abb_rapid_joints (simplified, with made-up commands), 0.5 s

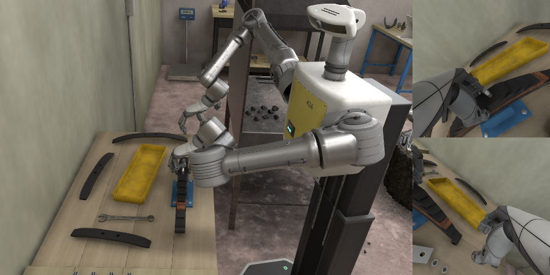R joints -10 109 -24 128 -144 34 -98, 389 -474 159, 0 0 -100, 98 -18 0, 50, tips 13 18 134, 25 84 136, 7 84 135, -12 84 132. L joints 78 2 -98 101 34 -87 115, 466 -230 123, 0 0 -100, -98 18 0, 31, tips 14 -25 134, 26 -72 135, 7 -72 135, -11 -46 62. Torso joints 814. Base. Camera 624 850 939, -19 -83 -52, -98 19 5
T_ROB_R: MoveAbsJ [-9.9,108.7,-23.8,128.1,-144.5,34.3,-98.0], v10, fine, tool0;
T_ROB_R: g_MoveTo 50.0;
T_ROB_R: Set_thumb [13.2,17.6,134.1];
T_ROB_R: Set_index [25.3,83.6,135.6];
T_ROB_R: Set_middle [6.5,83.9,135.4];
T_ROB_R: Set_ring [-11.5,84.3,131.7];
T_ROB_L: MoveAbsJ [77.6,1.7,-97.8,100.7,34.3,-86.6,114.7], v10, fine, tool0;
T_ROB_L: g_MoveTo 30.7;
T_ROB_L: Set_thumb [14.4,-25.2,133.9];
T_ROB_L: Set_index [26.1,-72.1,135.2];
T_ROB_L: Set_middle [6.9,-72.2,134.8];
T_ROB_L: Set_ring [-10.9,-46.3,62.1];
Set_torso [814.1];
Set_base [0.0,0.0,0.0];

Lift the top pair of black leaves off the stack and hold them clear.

T_ROB_R: MoveAbsJ [-9.9,108.9,-23.8,128.3,-144.7,34.3,-97.6], v10, fine, tool0;
T_ROB_R: g_MoveTo 49.8;
T_ROB_R: Set_thumb [13.0,17.7,134.1];
T_ROB_R: Set_index [25.3,83.4,135.6];
T_ROB_R: Set_middle [6.5,83.8,135.5];
T_ROB_L: MoveAbsJ [78.3,2.1,-96.6,102.0,35.1,-87.6,114.4], v20, fine, tool0;
T_ROB_L: g_MoveTo 15.9;
T_ROB_L: Set_thumb [19.3,-68.4,115.9];
T_ROB_L: Set_index [22.8,-50.1,127.2];
T_ROB_L: Set_middle [5.8,-51.1,125.8];
T_ROB_L: Set_ring [-10.9,-46.5,60.9];
Set_base [0.0,-0.1,0.0];
